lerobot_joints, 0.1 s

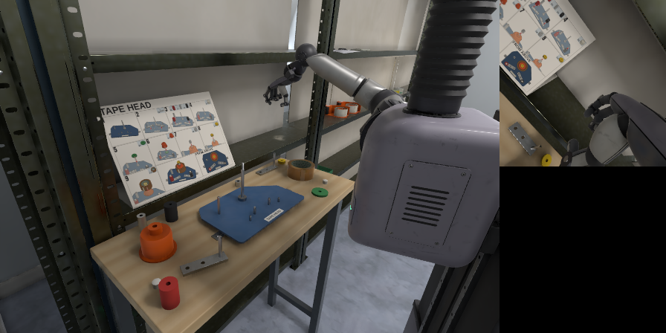R joints 118 97 88 92 -101 -80 12, 420 -517 1163, 0 0 -100, 95 -33 0, 26, tips 13 13 90, 13 65 92, 5 37 63, -9 34 56. Torso joints 845. Base. Camera 148 439 1370, 33 -85 -41, -93 -37 2
{"j1.pos": 117.9, "j2.pos": 97.0, "j3.pos": 88.2, "j4.pos": 91.7, "j5.pos": -100.8, "j6.pos": -80.0, "j7.pos": 11.9, "grip.pos": 32, "thumb_x.pos": 13.1, "thumb_y.pos": 12.6, "thumb_z.pos": 90.5, "index_x.pos": 13.3, "index_y.pos": 65.4, "index_z.pos": 91.6, "middle_x.pos": 4.8, "middle_y.pos": 37.0, "middle_z.pos": 62.6, "ring_x.pos": -8.7, "ring_y.pos": 33.8, "ring_z.pos": 55.7, "t1.pos": 845.0, "forward.pos": 0.0, "left.pos": 0.0, "turn_left.pos": 0.0}

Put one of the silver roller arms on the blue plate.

{"j1.pos": 113.1, "j2.pos": 99.1, "j3.pos": 80.7, "j4.pos": 94.7, "j5.pos": -103.8, "j6.pos": -68.3, "j7.pos": 17.8, "grip.pos": 32, "thumb_x.pos": 13.1, "thumb_y.pos": 12.6, "thumb_z.pos": 90.9, "index_x.pos": 13.1, "index_y.pos": 65.7, "index_z.pos": 91.8, "middle_x.pos": 4.8, "middle_y.pos": 37.0, "middle_z.pos": 61.7, "ring_x.pos": -8.7, "ring_y.pos": 33.8, "ring_z.pos": 54.9, "t1.pos": 845.0, "forward.pos": -0.1, "left.pos": 0.0, "turn_left.pos": 0.0}
